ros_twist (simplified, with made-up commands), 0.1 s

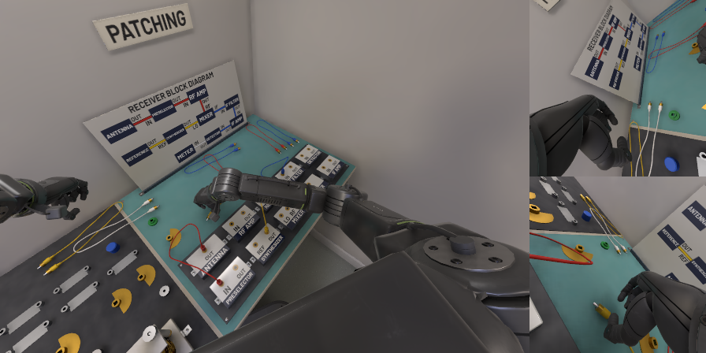R 486 28 882, -1 0 -100, 70 72 0, 12, tips 14 22 91, 14 57 92, 5 37 62, -8 34 56, -18 33 50. L 499 292 1054, 5 17 -98, -97 26 0, 12, tips 14 -22 90, 14 -57 91, 5 -36 63, -8 -33 56, -18 -32 50. Base. Head -22 51. Camera 124 -27 1453, 58 -23 -78, -37 -93 0

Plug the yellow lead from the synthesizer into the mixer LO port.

right_twist: {linear: {x: 0.002, y: -0.002, z: -0.003}, angular: {x: 0.00, y: 0.00, z: 0.00}}
right_gripper: {position: 0.012}
right_thumb: {thumb_x: 0.000, thumb_y: 0.000, thumb_z: 0.000}
right_index: {index_x: 0.000, index_y: 0.000, index_z: 0.000}
right_middle: {middle_x: 0.000, middle_y: 0.000, middle_z: 0.000}
right_ring: {ring_x: 0.000, ring_y: 0.000, ring_z: 0.000}
right_little: {little_x: 0.000, little_y: 0.000, little_z: 0.000}
left_twist: {linear: {x: 0.000, y: 0.000, z: 0.000}, angular: {x: 0.00, y: 0.00, z: 0.00}}
left_gripper: {position: 0.012}
left_thumb: {thumb_x: 0.000, thumb_y: 0.000, thumb_z: 0.000}
left_index: {index_x: 0.000, index_y: 0.000, index_z: 0.000}
left_middle: {middle_x: 0.000, middle_y: 0.000, middle_z: 0.000}
left_ring: {ring_x: 0.000, ring_y: 0.000, ring_z: 0.000}
left_little: {little_x: 0.000, little_y: 0.000, little_z: 0.000}
cmd_vel: {linear: {x: 0.000, y: 0.000}, angular: {z: 0.00}}
head: {pan: 0.00, tilt: 0.00}
